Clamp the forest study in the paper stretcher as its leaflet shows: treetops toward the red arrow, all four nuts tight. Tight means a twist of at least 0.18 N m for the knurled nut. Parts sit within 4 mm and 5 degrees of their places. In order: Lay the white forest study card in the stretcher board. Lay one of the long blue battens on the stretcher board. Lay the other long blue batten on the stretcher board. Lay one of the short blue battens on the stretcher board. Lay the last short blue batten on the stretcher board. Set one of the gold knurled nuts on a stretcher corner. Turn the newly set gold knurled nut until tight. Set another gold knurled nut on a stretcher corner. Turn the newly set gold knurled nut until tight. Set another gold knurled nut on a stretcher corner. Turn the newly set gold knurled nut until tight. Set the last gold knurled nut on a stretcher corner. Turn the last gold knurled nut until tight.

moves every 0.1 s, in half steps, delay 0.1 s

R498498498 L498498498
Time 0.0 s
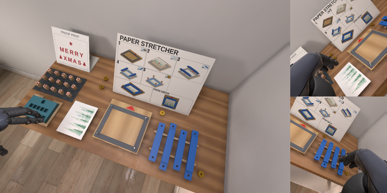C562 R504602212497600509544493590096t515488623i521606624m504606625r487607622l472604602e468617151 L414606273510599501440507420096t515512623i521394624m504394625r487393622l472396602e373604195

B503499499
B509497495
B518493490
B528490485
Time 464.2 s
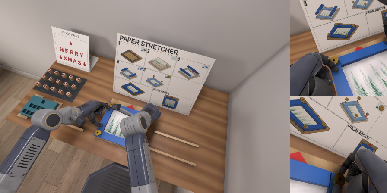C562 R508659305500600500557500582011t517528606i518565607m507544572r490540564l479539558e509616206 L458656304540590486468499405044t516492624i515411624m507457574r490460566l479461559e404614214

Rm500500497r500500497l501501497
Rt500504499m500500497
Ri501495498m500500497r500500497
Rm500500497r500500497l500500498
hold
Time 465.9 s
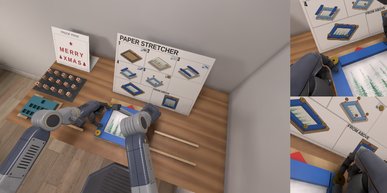C562 R508659305500600500557500582011t517529606i518565608m507545563r490542556l478541551e509616206 L458656304540590486468500405043t516492623i515411624m507457574r490460566l479461559e404613213

Rt495498500i506503500m500500503r500500503
Rt489500500i510499500l501500502 Lt498494501
Rt487503500i512495500m500500502r500500502
Rt491504500i508495500l500500501
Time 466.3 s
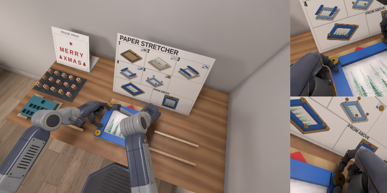C562 R507659305500600500557500582015t512527606i524569608m507545566r490541560l479540554e509616206 L458656304541590486468500405043t516492623i515411624m507457574r490460566l479461559e404613213

Rt497506499i502494499m500500502l500500501 Lt497494500
Rt503508499i497493498r500499501
Rt505508499i495492498
Rt506505500 Lt497495500
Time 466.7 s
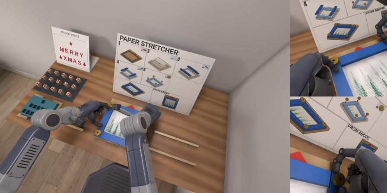C562 R508659305500600500557500582006t504533606i530562607m507545568r490541561l479540555e509616206 L458656304540590486468500405043t516492624i515411624m507457574r490460566l479461559e404614214

Rt506504499i496495498r500500501l500500501 Li500505500
Rt506503498i495496497
Rt507503497i494496497
Rt508503497i494496497m500500501
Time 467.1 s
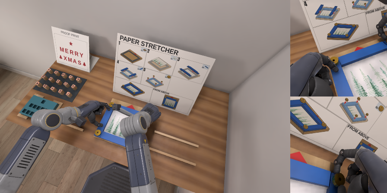C562 R507659305500600500557500582006t507533607i528562608m507545568r490540562l478540556e509616206 L458656304540590486468499405043t517492624i515411624m507457574r490460566l479461559e404614214

Rt509503497i494495497 Lt496496500
Rt509503497i494494497 Li499505500
Rt508504497i495493497
hold
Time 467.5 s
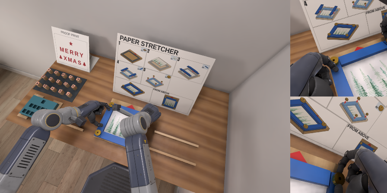C562 R508659305500600500557500582009t515531607i521566609m507545569r490541563l478540556e509616206 L458656304540590486468499405043t517492624i515411624m507457574r490460566l479461559e404614214

Rt502498500i498500500 Lt496497500
Rt501497500i499503500
Rt501496500i500504500
Rt497498499i503503499
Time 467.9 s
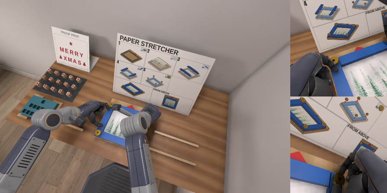C562 R508659305500600500557500582012t518528607i517566608m507545569r490541563l478540556e509616206 L458656304540590485468499405043t516492624i515411624m507457574r490460566l479461559e404614214

Rt491500500i509500500
Rt486502500i513497500 Lt496497500
Rt487504500i511495500
Rt493505499i505494499 Li499504501
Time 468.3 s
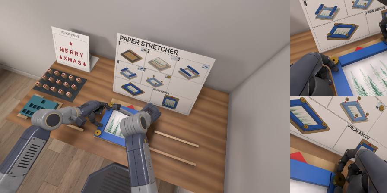C562 R508659305500600500557500582015t510527607i526568608m507545569r490541563l478540556e509616206 L458656304540590485468499405043t516492624i515411624m507457574r490460566l479461559e404614214

Rt500507499i499493499
Rt505508499i496492498 Lt496498500
Rt506506499i495494498
hold
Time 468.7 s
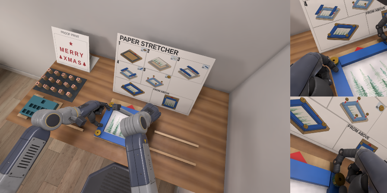C562 R508659305500600500557500582005t505533606i530561607m507545569r490541563l478540556e509616206 L458656304540590486468500405043t516492624i515411624m507457574r490460566l479461559e404614214

Rt506503499i496496498
Rt507503499i495496498 Li499503500
Rt508503498i494496498
Rt509503497i494496497
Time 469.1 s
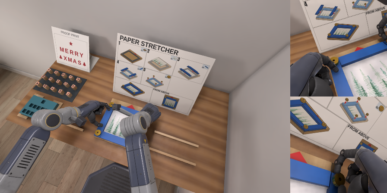C562 R507659305500600500556500583006t507533607i528562608m507545569r490541563l478540556e509616206 L458656304540590486468500405043t516492624i515411624m507457574r490460566l479461559e404614214

Rt509503497i494495497 Lt496499500
Rt509503497i495494497
Rt507504497
Rt504498499i498499499
